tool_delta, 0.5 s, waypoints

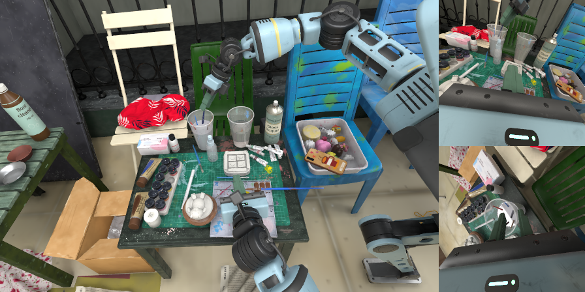R -93 538 690, -48 86 -14, 37 34 86, 26. L 5 559 377, -13 19 97, 99 0 13, 0. Camera 705, -6 74 67, 100 8 0

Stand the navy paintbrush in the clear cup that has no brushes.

R500500500 L476441473524500495552
